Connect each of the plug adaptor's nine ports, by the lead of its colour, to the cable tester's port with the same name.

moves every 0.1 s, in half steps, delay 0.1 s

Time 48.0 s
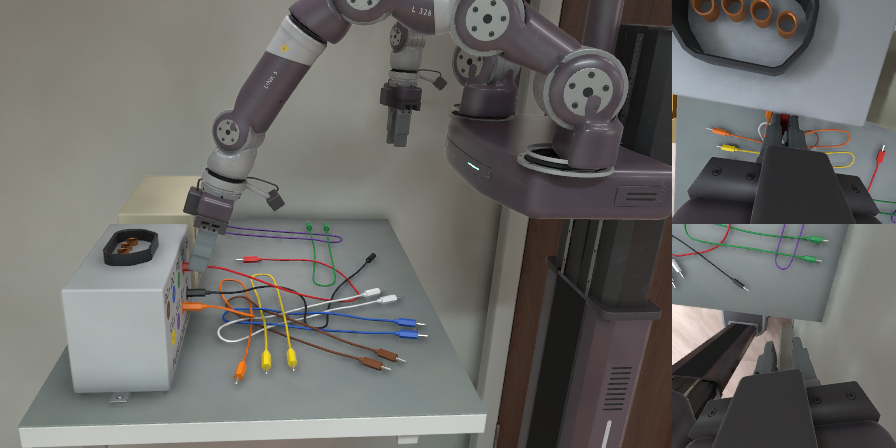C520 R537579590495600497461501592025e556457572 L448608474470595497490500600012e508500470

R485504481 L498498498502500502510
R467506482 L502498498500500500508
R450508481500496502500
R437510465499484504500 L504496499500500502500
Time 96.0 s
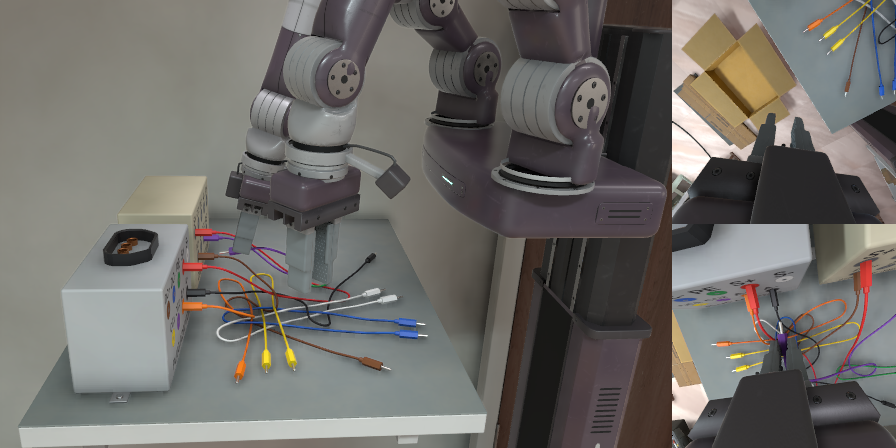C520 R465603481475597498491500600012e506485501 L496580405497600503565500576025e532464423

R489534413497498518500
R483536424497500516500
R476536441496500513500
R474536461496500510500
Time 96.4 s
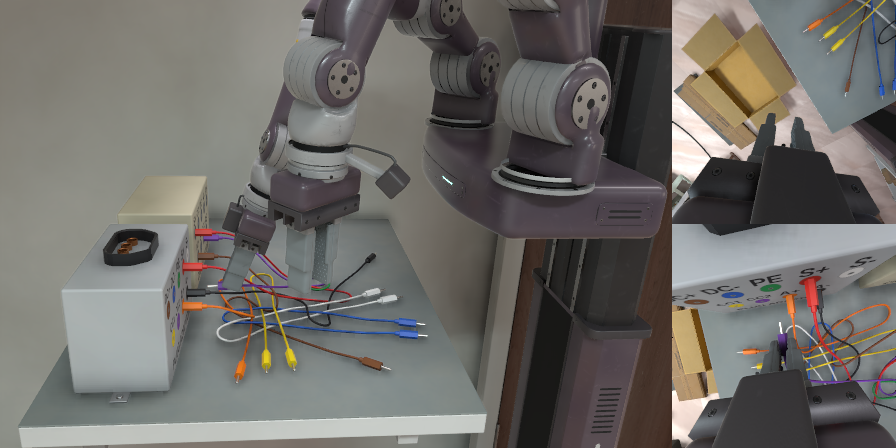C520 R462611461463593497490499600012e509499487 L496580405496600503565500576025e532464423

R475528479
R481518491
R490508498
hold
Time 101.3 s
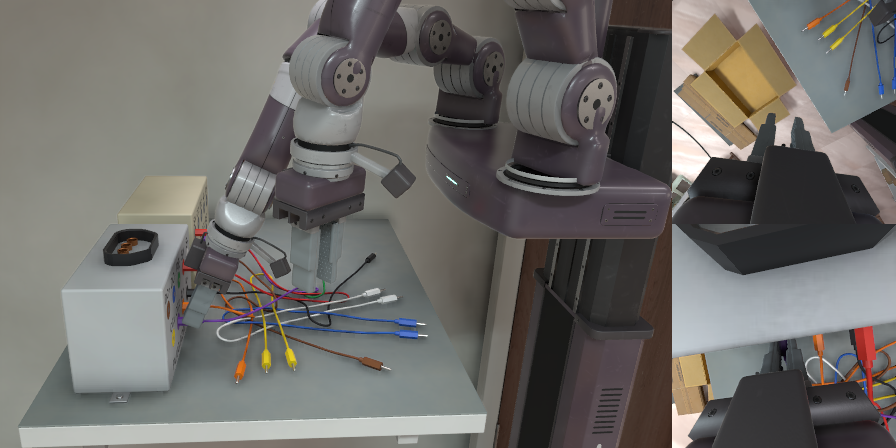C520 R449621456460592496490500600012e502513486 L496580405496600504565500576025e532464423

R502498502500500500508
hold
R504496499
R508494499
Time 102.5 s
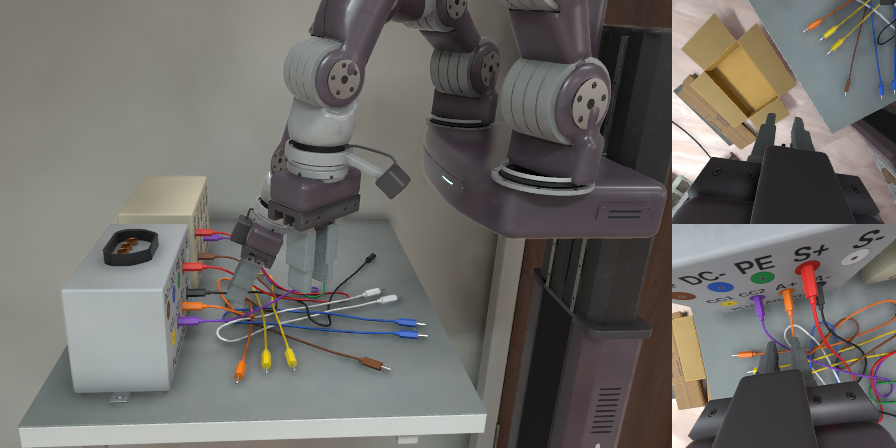C520 R468613470459591498495500600020e513497492 L496580405497600504565499576025e532464423

R560476602501534496500
R549478604501542496500
R537482602501546496500
R524484597501550496500
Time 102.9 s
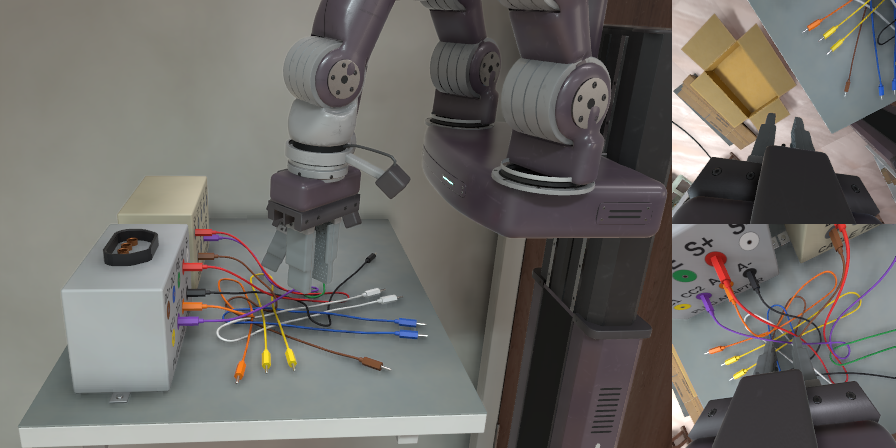C520 R478608491462592508523501597025e518489501 L496580405497600504565499576025e532464423

R510486595501554496500
R500486595501554496500e470480531 Le502500500
R491490600501556496500
R488492607501558496500
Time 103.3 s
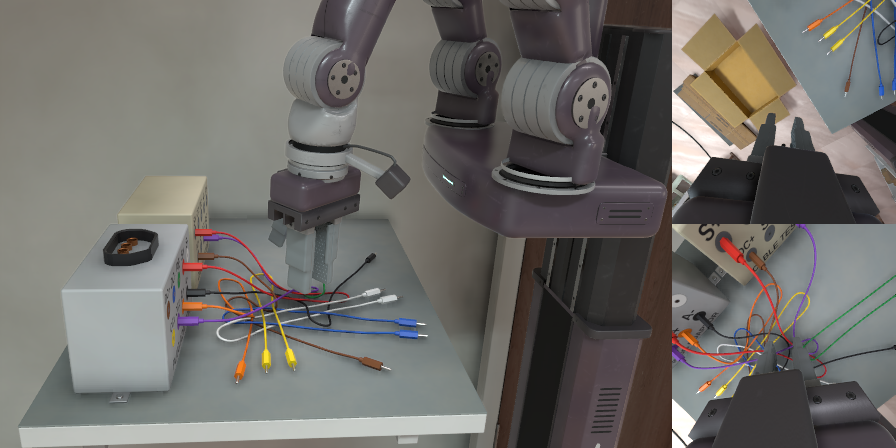C520 R478605510471593521559500581025e514485509 L496580405497600504565499576025e532464423

R490494618498558498500
R494496629498558498500
R504500641498556498500
R513504646500554500500
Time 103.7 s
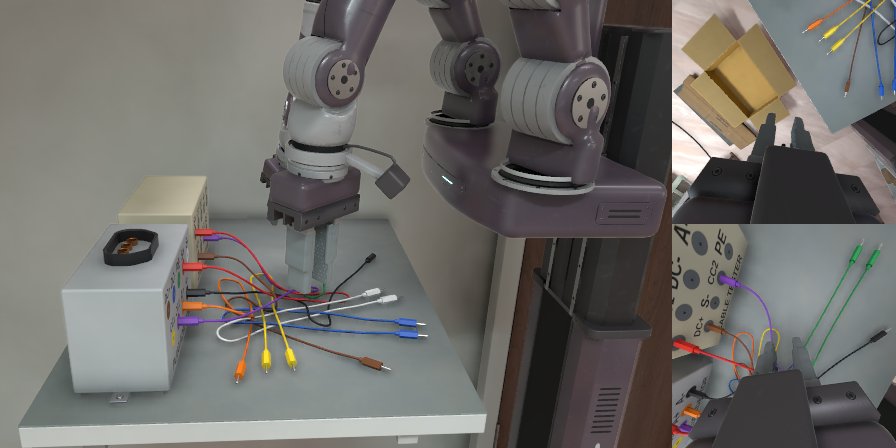C520 R477605537484594528586500550025e507484525 L495580405496600504565500576025e532464423

R525508650500554500500e483506599 Le500500500
R539512649498550498517e489510602
R550520643498544500500e503518602 Le498502500
R559528630500536500500
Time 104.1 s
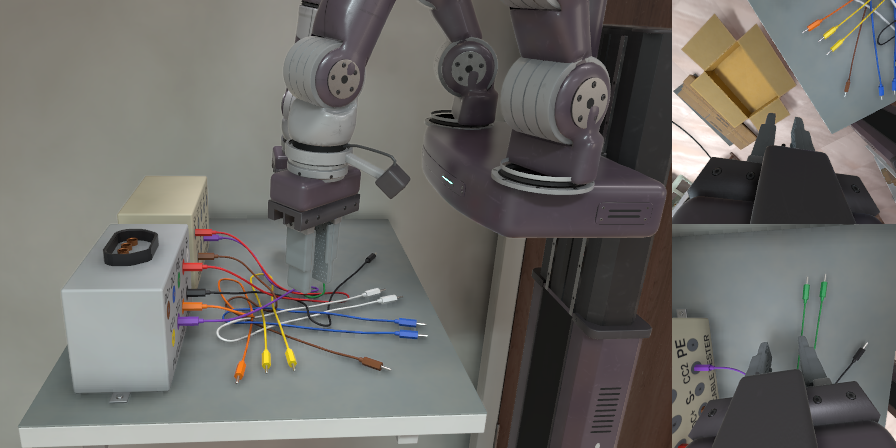C520 R484608568495595530599500516042e506487547 L495580406497600504565499576025e532464423

R561540608502524500500
R556550585502514500500e541554558 Le496500499
R546554553e541560531 Le494500499
R534552526e530558513 Le494500499
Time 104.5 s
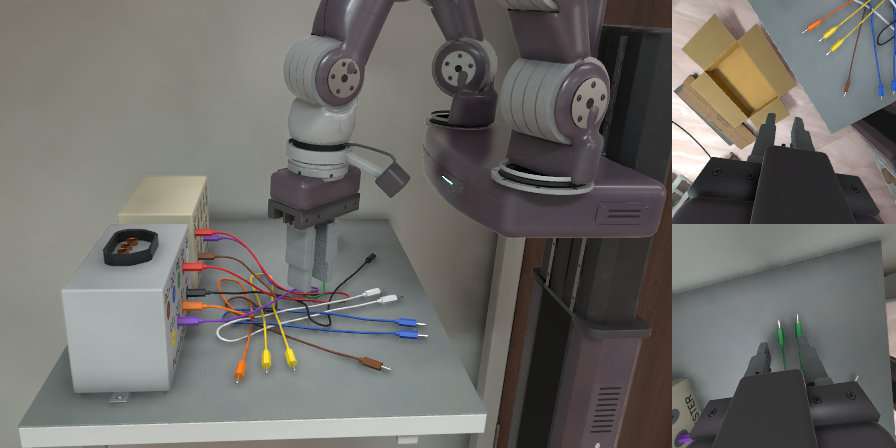C520 R495619586499595530600500504042e513497560 L496580406497600503565500576025e532464423

R519542509e518546501 Le496500499
R510530502e511534496 Le496500499
R504516499e505520497
Re500506498
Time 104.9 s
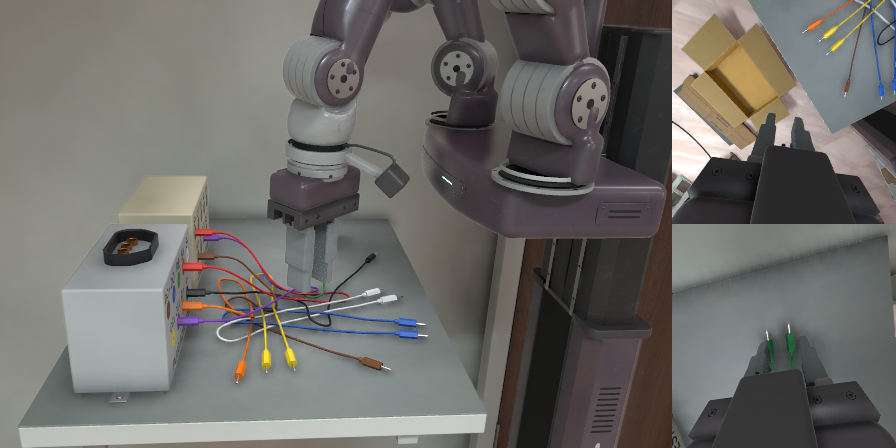C520 R497626587499595531600500504042e515504560 L495580406497600503565500576025e531464422

hold
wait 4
R502498498
hold
hold
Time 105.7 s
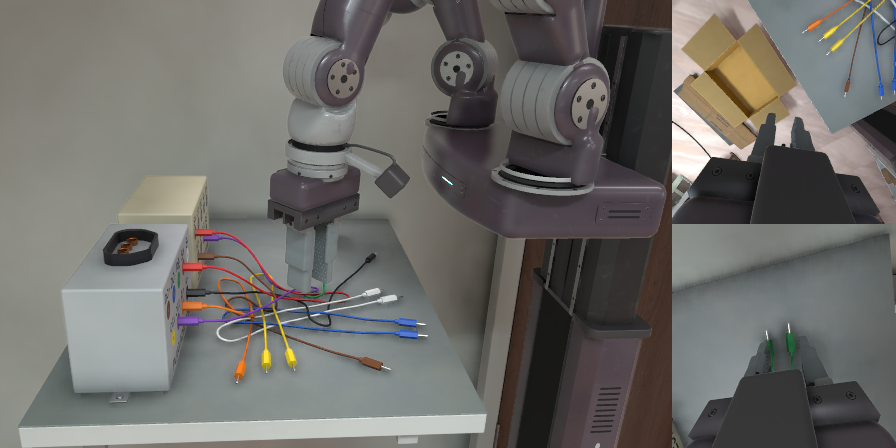C520 R497626587499595531600500504042e515504560 L495580406497600503565500576025e532464422

hold
R504500499500502500483
R507500497500504500500
R509504495500508500500
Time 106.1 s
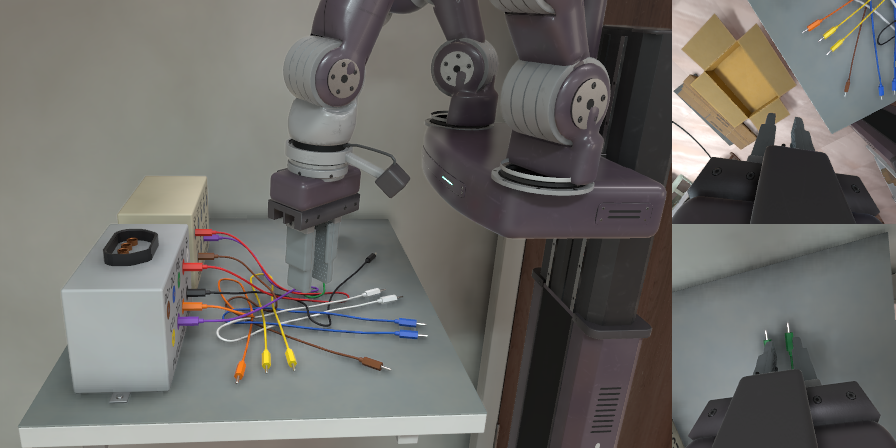C520 R497626586499595531600500503025e515504560 L495580406497600503565500576025e532464422

R511510494500510500500
R511518494e507520493 Le498500500
R507522495500504500500e509526493 Le496500499
R504522499
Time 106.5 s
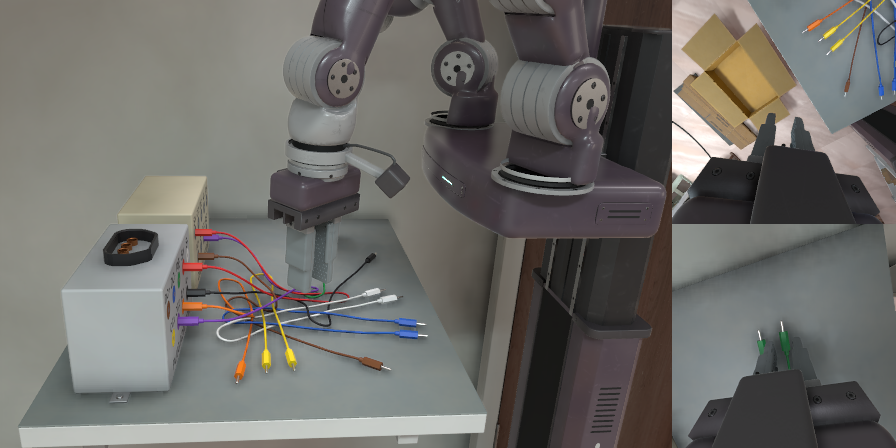C520 R499630585501595531600500498025e516508559 L496580406497600503565500576025e531464422

R502518500
R500514500
R502508498
R502506498
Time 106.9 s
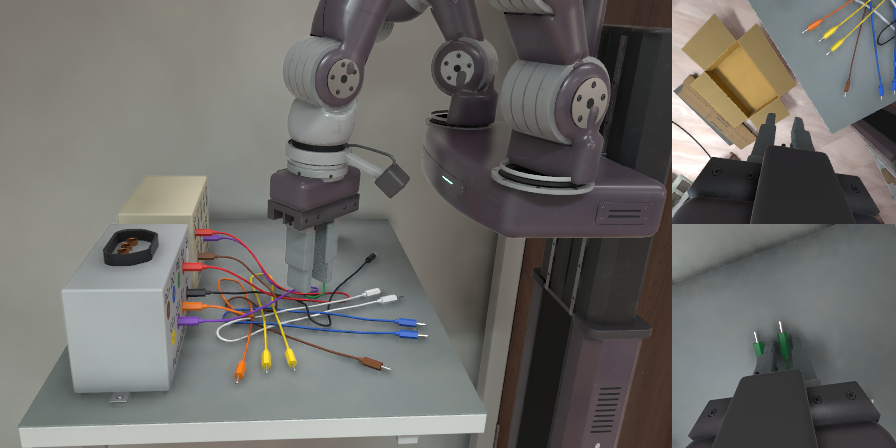C520 R499633585501595531600500497025e516512559 L495580406497600503565500576025e531464422

R502506500
hold
R502502500500500500475
hold
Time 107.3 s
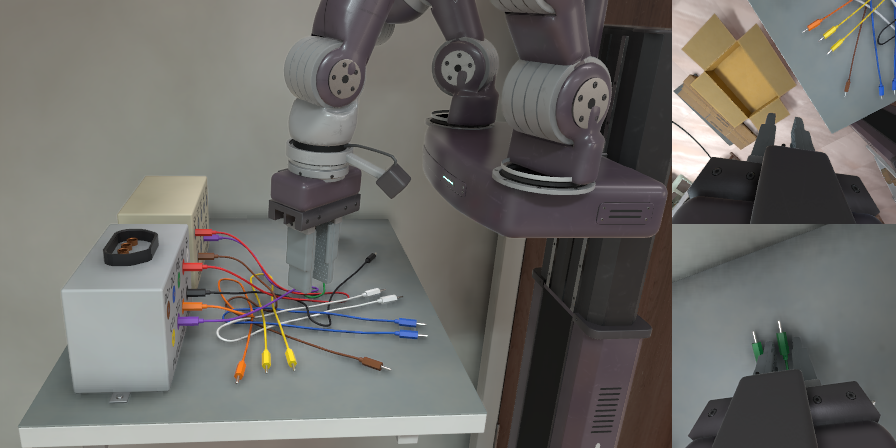C520 R499634585501595531600500497013e516512559 L496580405497600504565500576025e531464422

hold
hold
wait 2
R502490500 Le506504503
R500474498
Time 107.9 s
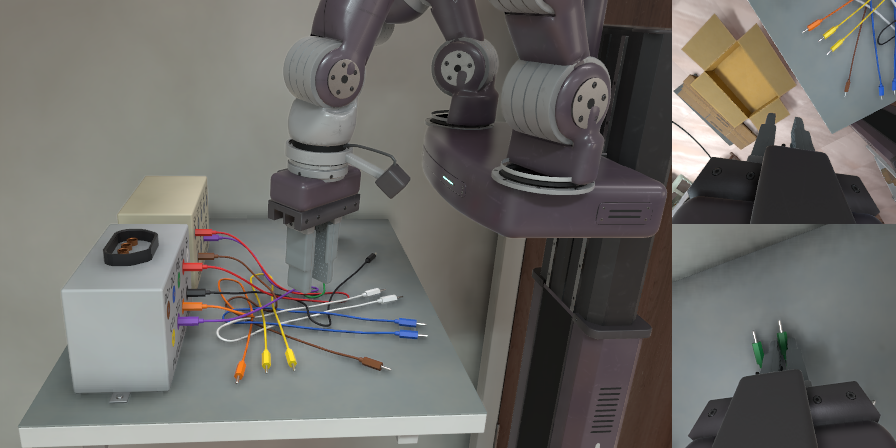C520 R499634585501595531600500497012e516512559 L495580406497600503565500576025e532464422

R490456496
R481442493
R469434480500498498500
R455428468500494498500
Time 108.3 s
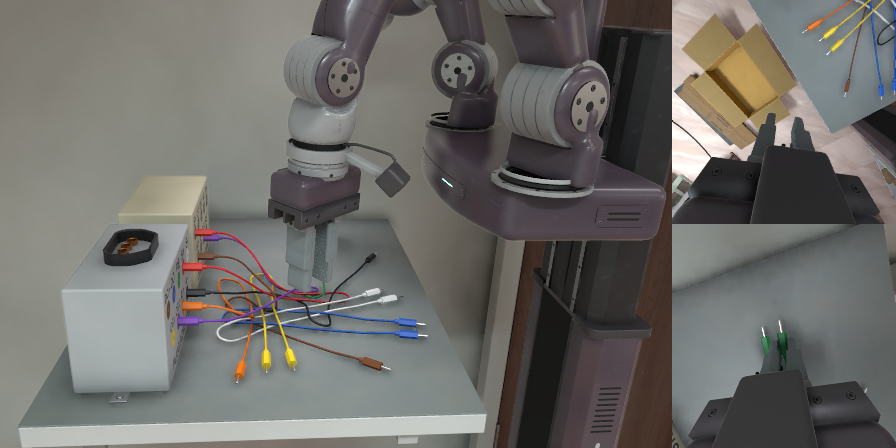C520 R497626584501595531600500497012e516504558 L496580406496600503565500576025e532464423

R444428450500484500500e472436463 Le498500500
R439434433500474500500
R439444416500464500500
R443452405498456500500
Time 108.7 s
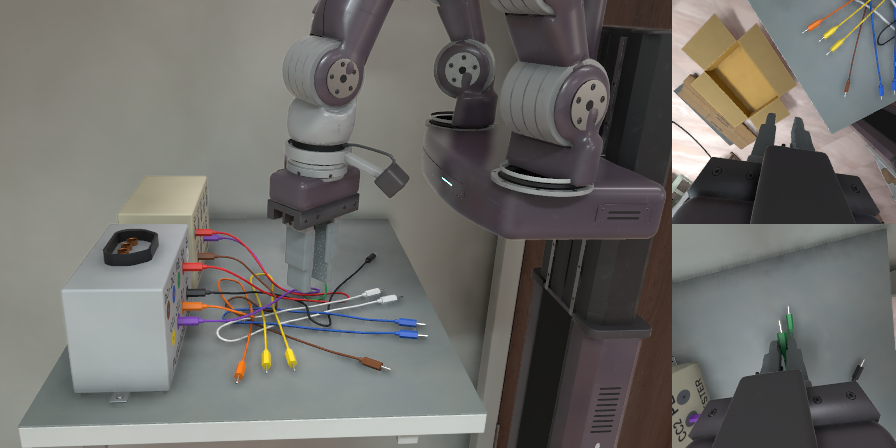C520 R484609572496595532599500512012e510489546 L495580406497600503565500576025e532464423

R449458396498450500500
R456464391498446500500
R464472388498446500500
R475476386498444500500
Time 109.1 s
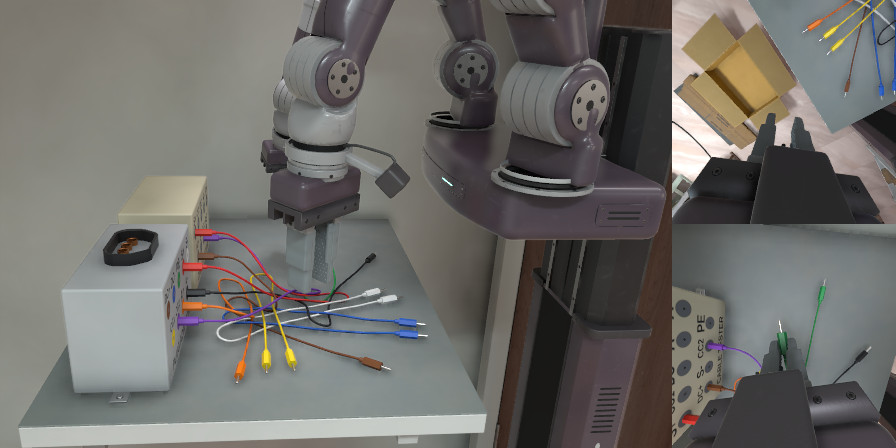C520 R473601549485595528588499547012e511482533 L496580406497600503565500576025e532464423

R485480388498442500500
R492484391498442500500e509486449
R500488396498444500500e508486453 Le498500500
R505490401498444500500
